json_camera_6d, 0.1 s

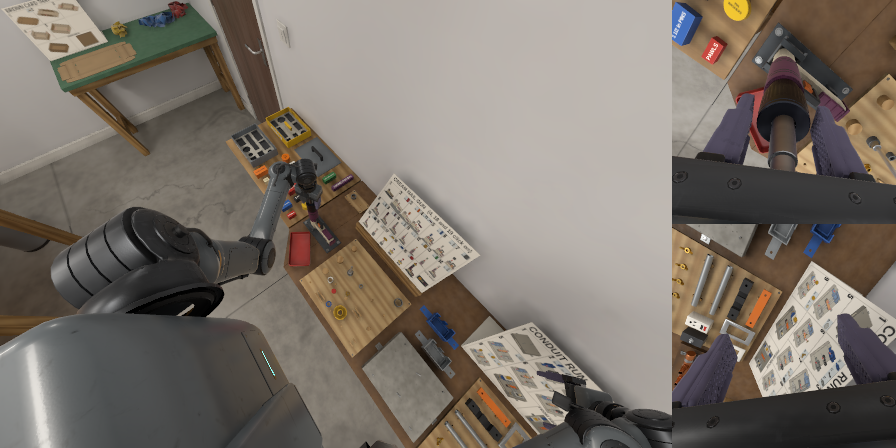R 514 424 538, 0 40 92, 20 -90 39, 94. L -105 -91 945, 0 40 92, 91 38 -16, 54. Base. Camera 1053, 0 -40 -91
{"right": {"position": [0.514, 0.424, 0.538], "rotation": [-0.979, -0.187, 0.082, 0.204, -0.897, 0.392], "gripper": 0.094}, "left": {"position": [-0.105, -0.091, 0.945], "rotation": [0.413, -0.833, 0.368, 0.911, 0.379, -0.164], "gripper": 0.054}, "base": [0.000, 0.000, 0.000]}

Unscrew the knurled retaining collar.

{"right": {"position": [0.514, 0.424, 0.538], "rotation": [-0.979, -0.188, 0.081, 0.204, -0.897, 0.393], "gripper": 0.094}, "left": {"position": [-0.105, -0.091, 0.945], "rotation": [0.563, -0.756, 0.334, 0.827, 0.516, -0.225], "gripper": 0.054}, "base": [0.000, 0.000, 0.000]}
